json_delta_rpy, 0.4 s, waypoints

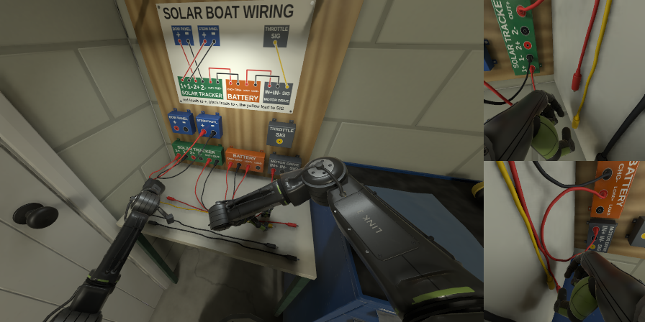R 428 -117 32, -22 -75 -62, 96 -29 0, 10, tips 18 29 107, 17 65 108, 7 43 74, -10 40 66, -21 39 60. L 567 384 29, 25 73 -63, -94 33 0, 11, tips 17 -29 106, 18 -65 107, 7 -43 74, -10 -40 66, -21 -39 59. Base. Head -2 39. Camera 109 -1 584, 77 -3 -63, -3 -100 0

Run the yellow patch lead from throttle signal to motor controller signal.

{"right": {"position": {"x": -0.5, "y": 0.9, "z": -28.6}, "rotation": {"roll": 0.0, "pitch": 0.1, "yaw": -0.9}, "grip": 0.12, "thumb": {"thumb_x": 0.6, "thumb_y": -0.7, "thumb_z": -0.2}, "index": {"index_x": 0.0, "index_y": -0.2, "index_z": 0.0}, "middle": {"middle_x": 0.0, "middle_y": 0.2, "middle_z": -0.6}, "ring": {"ring_x": -0.1, "ring_y": -0.3, "ring_z": -0.7}, "little": {"little_x": 0.5, "little_y": 0.3, "little_z": -1.5}}, "left": {"position": {"x": -0.1, "y": 0.2, "z": -27.5}, "rotation": {"roll": 0.2, "pitch": -0.1, "yaw": 0.2}, "grip": 0.12, "thumb": {"thumb_x": -0.1, "thumb_y": 0.1, "thumb_z": 0.0}, "index": {"index_x": 0.0, "index_y": 0.2, "index_z": -0.1}, "middle": {"middle_x": 0.0, "middle_y": 0.0, "middle_z": 0.1}, "ring": {"ring_x": 0.0, "ring_y": -0.9, "ring_z": 0.5}, "little": {"little_x": 0.2, "little_y": 0.1, "little_z": -0.1}}, "base": {"forward": 0.2, "left": -0.1, "turn_left": 0.0}, "head": {"pan": 0.1, "tilt": -0.1}}
